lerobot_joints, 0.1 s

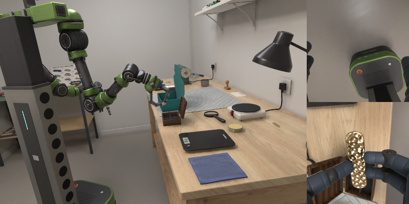R joints 96 5 122 27 -70 144, 81 -735 1003, 3 -42 -91, -51 78 -37, 13, tips 0 -14 129, 12 16 131, -12 16 130. L joints -15 22 65 40 -92 81, 552 22 759, 2 -1 -100, -39 -92 0, 126, tips 0 75 145, 12 -74 147, -12 -74 147. Torso joints 629. Base. Camera -899 -1135 1323, 87 41 -28, 39 -91 -10
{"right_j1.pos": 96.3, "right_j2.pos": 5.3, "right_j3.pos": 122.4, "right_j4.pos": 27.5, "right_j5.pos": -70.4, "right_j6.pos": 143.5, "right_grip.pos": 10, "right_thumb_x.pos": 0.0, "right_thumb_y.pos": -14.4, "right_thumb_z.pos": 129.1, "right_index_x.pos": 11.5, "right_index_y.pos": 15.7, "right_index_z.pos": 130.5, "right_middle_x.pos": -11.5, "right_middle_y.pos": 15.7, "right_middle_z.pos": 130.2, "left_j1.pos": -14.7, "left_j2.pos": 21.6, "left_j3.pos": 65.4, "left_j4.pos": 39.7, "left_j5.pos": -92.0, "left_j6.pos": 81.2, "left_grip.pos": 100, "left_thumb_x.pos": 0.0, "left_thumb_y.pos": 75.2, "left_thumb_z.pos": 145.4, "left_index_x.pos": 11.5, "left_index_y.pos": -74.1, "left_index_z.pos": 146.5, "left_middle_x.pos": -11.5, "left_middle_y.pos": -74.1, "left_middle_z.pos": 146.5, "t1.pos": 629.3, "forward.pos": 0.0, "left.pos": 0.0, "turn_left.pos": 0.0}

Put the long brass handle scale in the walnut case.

{"right_j1.pos": 96.3, "right_j2.pos": 5.5, "right_j3.pos": 122.0, "right_j4.pos": 27.5, "right_j5.pos": -70.3, "right_j6.pos": 143.4, "right_grip.pos": 0, "right_thumb_x.pos": 0.0, "right_thumb_y.pos": -3.9, "right_thumb_z.pos": 123.1, "right_index_x.pos": 11.5, "right_index_y.pos": 6.9, "right_index_z.pos": 125.9, "right_middle_x.pos": -11.5, "right_middle_y.pos": 7.9, "right_middle_z.pos": 125.6, "left_j1.pos": -14.8, "left_j2.pos": 21.7, "left_j3.pos": 65.4, "left_j4.pos": 39.7, "left_j5.pos": -91.9, "left_j6.pos": 81.4, "left_grip.pos": 100, "left_thumb_x.pos": 0.0, "left_thumb_y.pos": 75.2, "left_thumb_z.pos": 145.4, "left_index_x.pos": 11.5, "left_index_y.pos": -74.1, "left_index_z.pos": 146.5, "left_middle_x.pos": -11.5, "left_middle_y.pos": -74.1, "left_middle_z.pos": 146.5, "t1.pos": 629.3, "forward.pos": 48.6, "left.pos": 14.6, "turn_left.pos": -1.8}
